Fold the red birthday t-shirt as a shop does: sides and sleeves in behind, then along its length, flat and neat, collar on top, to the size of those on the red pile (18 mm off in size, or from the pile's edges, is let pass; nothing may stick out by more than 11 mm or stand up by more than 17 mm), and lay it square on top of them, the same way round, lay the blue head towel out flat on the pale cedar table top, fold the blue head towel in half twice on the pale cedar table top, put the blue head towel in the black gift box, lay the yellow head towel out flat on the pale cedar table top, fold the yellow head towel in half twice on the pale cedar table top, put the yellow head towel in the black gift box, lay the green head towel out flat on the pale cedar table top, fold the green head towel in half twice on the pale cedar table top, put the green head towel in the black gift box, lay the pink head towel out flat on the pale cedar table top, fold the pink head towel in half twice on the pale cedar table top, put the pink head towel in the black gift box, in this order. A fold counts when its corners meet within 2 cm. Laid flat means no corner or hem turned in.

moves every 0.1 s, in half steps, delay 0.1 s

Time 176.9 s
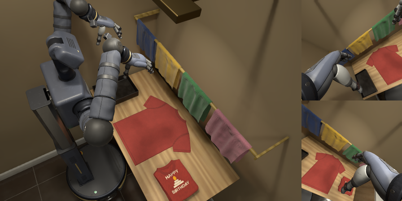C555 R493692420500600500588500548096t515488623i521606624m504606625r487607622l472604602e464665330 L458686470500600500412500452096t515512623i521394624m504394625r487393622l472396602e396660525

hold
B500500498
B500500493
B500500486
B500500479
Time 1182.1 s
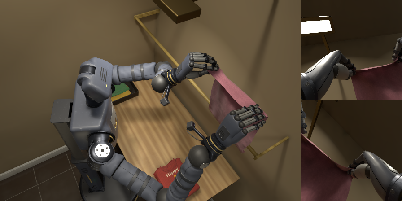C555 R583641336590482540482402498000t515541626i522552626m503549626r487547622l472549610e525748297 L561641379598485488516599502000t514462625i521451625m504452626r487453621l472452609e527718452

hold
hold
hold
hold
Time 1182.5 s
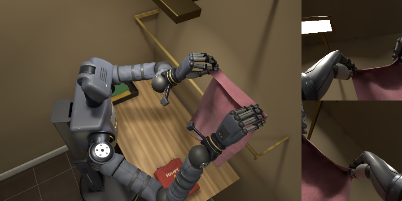C555 R583640336590482540482402498000t515541626i522552626m503549626r487547622l472549610e526748297 L561641379598485488516599502000t515462625i523451625m504453626r487453621l472452609e527718452

hold
hold
hold
hold
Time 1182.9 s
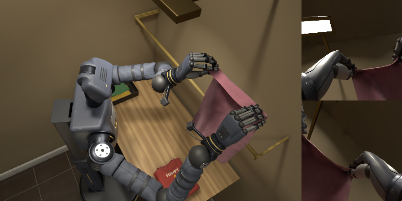C555 R583641336590482540482402498000t515541626i522552626m503549626r487547622l472549610e526748297 L561641379598485488516599502000t515462625i523451625m504453626r487453621l472452609e527718452

hold
hold
L500498500
hold
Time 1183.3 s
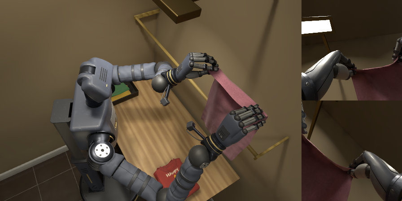C555 R583641336590482540482402498000t515541626i522552626m503549626r487547622l472549610e526748297 L561641379598485488516599502000t515462625i523451625m504453626r487453621l472452609e527718452

hold
hold
hold
hold
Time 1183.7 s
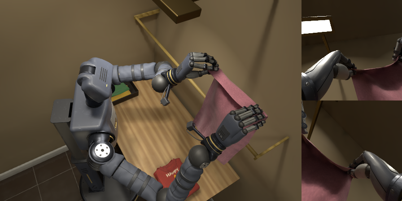C555 R583641336590482540482402498000t515541626i522552626m503549626r487547622l472549610e526748297 L561640379598485488516599502000t515462625i523451625m504453626r487453621l472452609e527718451

hold
hold
hold
hold
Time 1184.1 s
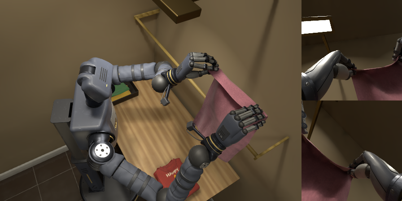C555 R583641336590482540482402498000t515541626i522552626m503549626r487547622l472549610e526748297 L561640379598485488516599502000t515462625i523451625m504453626r487453621l472452609e527718451

hold
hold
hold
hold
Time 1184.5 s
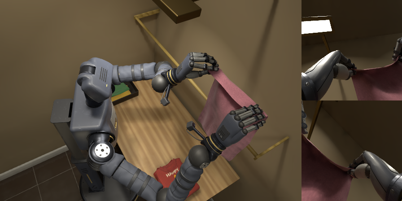C555 R583641336590482540482402498000t515541626i522552626m503549626r487547622l472549610e526748297 L561640379598485488516599502000t515462625i523451625m504453626r487453621l472452609e527718451

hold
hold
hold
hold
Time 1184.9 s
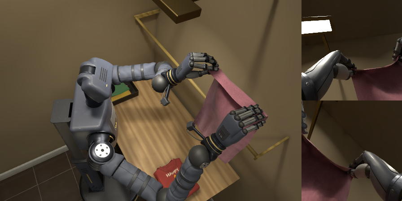C555 R583641336590482540482402498000t515541626i522552626m503549626r487547622l472549610e526748297 L561640379598485488516599502000t515462625i523451625m504453626r487453621l472452609e527718451

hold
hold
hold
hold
